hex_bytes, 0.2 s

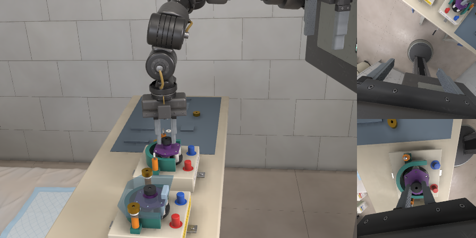R -55 515 995, 0 100 0, 100 0 3, 27. L 283 221 853, 0 100 0, -18 0 98, 110. Base. Camera 623, -2 42 91, 100 4 0

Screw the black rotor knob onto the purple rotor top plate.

7FC7FC8027F080FD07FED800800800800800800000800800800
